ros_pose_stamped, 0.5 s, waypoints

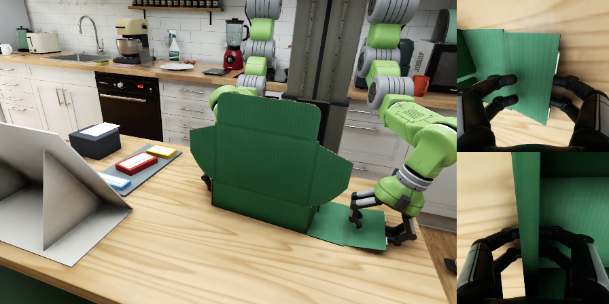R 540 -118 862, 1 0 -100, -2 100 0, 8, tips 18 -12 131, 18 11 131, -18 11 131, -18 -12 131. L 533 254 867, 0 -29 -96, -2 96 -29, 46, tips 19 31 130, 18 -31 131, -18 -31 130, -18 31 130. Base. Camera 1143 163 1309, -82 -37 -44, -43 90 3
right_pose: {position: {x: 0.5402, y: -0.1178, z: 0.8621}, orientation: {x: -0.010, y: 1.000, z: -0.002, w: 0.003}}
right_gripper: {position: 0.0078}
right_thumb: {thumb_x: 0.0180, thumb_y: -0.0125, thumb_z: 0.1306}
right_index: {index_x: 0.0184, index_y: 0.0113, index_z: 0.1314}
right_middle: {middle_x: -0.0184, middle_y: 0.0110, middle_z: 0.1309}
right_ring: {ring_x: -0.0184, ring_y: -0.0121, ring_z: 0.1314}
left_pose: {position: {x: 0.5326, y: 0.2537, z: 0.8674}, orientation: {x: 0.009, y: -0.989, z: 0.147, w: 0.001}}
left_gripper: {position: 0.0463}
left_thumb: {thumb_x: 0.0185, thumb_y: 0.0314, thumb_z: 0.1304}
left_index: {index_x: 0.0184, index_y: -0.0309, index_z: 0.1306}
left_middle: {middle_x: -0.0184, middle_y: -0.0312, middle_z: 0.1304}
left_ring: {ring_x: -0.0184, ring_y: 0.0310, ring_z: 0.1303}
base: {forward: 0.0000, left: 0.0000, turn_left: 0.000}

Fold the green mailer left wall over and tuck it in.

right_pose: {position: {x: 0.5400, y: -0.1180, z: 0.8618}, orientation: {x: -0.010, y: 1.000, z: -0.002, w: 0.003}}
right_gripper: {position: 0.0000}
right_thumb: {thumb_x: 0.0180, thumb_y: 0.0030, thumb_z: 0.1198}
right_index: {index_x: 0.0184, index_y: -0.0140, index_z: 0.1127}
right_middle: {middle_x: -0.0184, middle_y: -0.0135, middle_z: 0.1132}
right_ring: {ring_x: -0.0184, ring_y: 0.0132, ring_z: 0.1128}
left_pose: {position: {x: 0.5334, y: 0.2093, z: 0.9116}, orientation: {x: 0.008, y: -0.988, z: 0.157, w: 0.001}}
left_gripper: {position: 0.0462}
left_thumb: {thumb_x: 0.0185, thumb_y: 0.0318, thumb_z: 0.1302}
left_index: {index_x: 0.0184, index_y: -0.0308, index_z: 0.1307}
left_middle: {middle_x: -0.0184, middle_y: -0.0309, middle_z: 0.1301}
left_ring: {ring_x: -0.0184, ring_y: 0.0309, ring_z: 0.1303}
base: {forward: 0.0000, left: -0.0001, turn_left: 0.000}
